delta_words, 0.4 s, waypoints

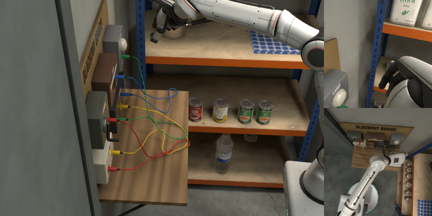R -28 815 1375, -45 88 13, 9 -9 99, 27, tips 23 33 155, 24 100 156, 9 62 105, -14 58 92, -31 57 83. Base. Camera 1160, 0 65 76, 100 -1 0

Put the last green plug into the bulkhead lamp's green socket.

R right 12 up 12 near 2 tipnear 1 ccw 2t500500500m500500500r500499501l501499501 B500500500
